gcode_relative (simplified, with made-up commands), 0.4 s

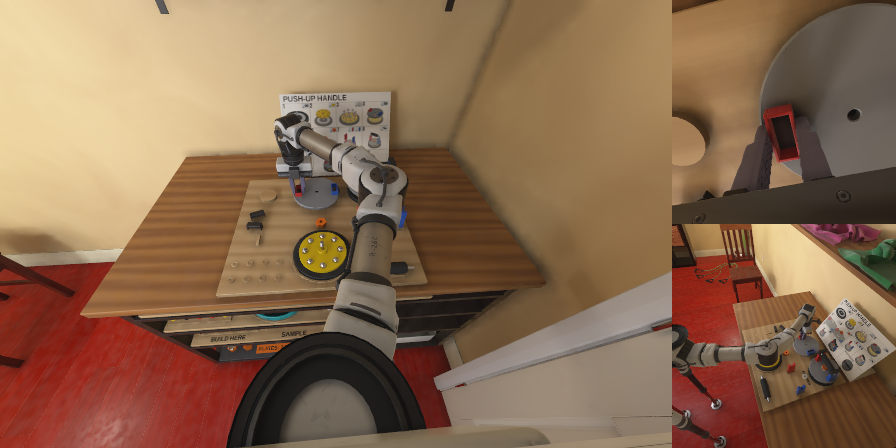R 879 84 50, 0 0 -100, 0 -100 0, 23. Base. Head -4 49. Camera 248 -6 570, 66 -5 -75, -7 -100 0

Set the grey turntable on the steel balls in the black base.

G91 G1 X-38.9 Y-1.5 Z32.7 A0.0 B0.0 C0.0 S0.5
